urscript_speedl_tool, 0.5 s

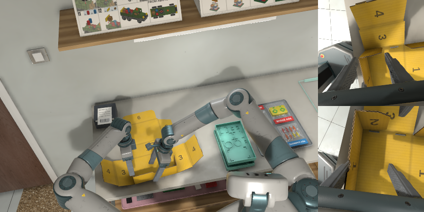R -133 1453 863, -35 93 -12, -23 4 97, 90. L -233 1364 837, 3 99 -11, -21 12 97, 72. Base. Camera 1473, -6 75 66, 100 7 0

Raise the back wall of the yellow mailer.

speedl(in_tool([-0.001, 0.001, 0.000, 0.01, 0.00, -0.01]), a=5) # right
rq_move(74) # right
speedl(in_tool([-0.002, 0.194, -0.005, 0.08, 0.01, 0.00]), a=5) # left
rq_move(0) # left
set_base([0.001, 0.000, 0.000])
